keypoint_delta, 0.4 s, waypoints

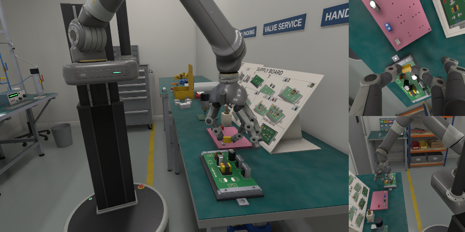R 165 275 609, 2 100 -1, 87 -2 -49, 23, tips 0 -25 175, 30 95 177, 0 21 178, -30 95 177. Base. Camera 1159, -1 31 95, 100 4 0

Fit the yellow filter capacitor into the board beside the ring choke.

R495509482512500491490501513t500513496i500500500m500480493r500500500 B500500500
